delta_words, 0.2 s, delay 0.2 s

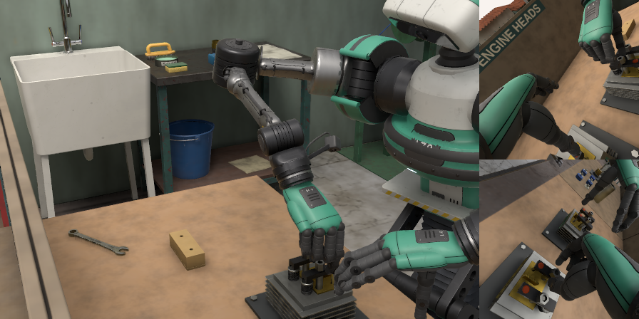R 130 527 822, 0 100 0, 51 0 -86, 13, tips 15 27 124, 16 67 125, 6 43 74, -10 40 66, -21 40 59. L 188 476 653, -35 94 5, 91 35 -22, 96, tips 15 12 123, 21 -106 124, 4 -106 125, -13 -107 122, -28 -104 102. Base. Camera 1441, -1 38 92, 100 2 0

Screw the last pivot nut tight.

R right 1 down 1 ccw 48 close 1t500502500i500498500m500500500r500500500l500500500 L right 0 B500500500
